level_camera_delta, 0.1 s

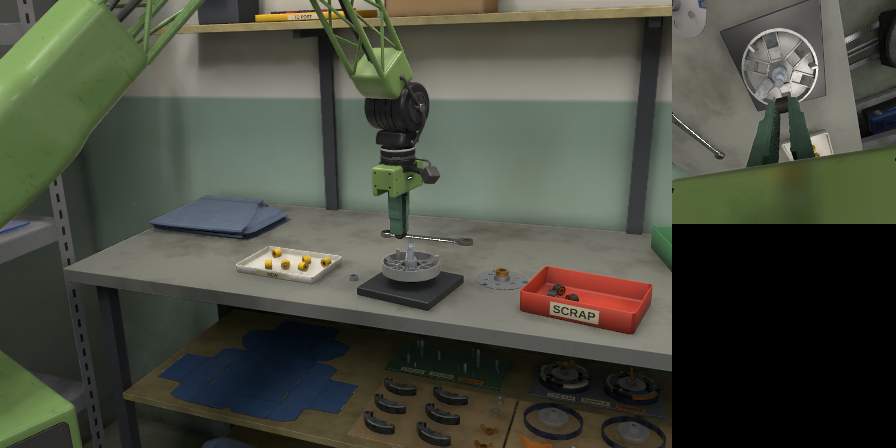R 104 403 1215, 0 100 0, -57 0 -82, 13. Base. Camera 511, -1 30 96, 100 4 0

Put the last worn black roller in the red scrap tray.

R536495481500500500487 B500500500
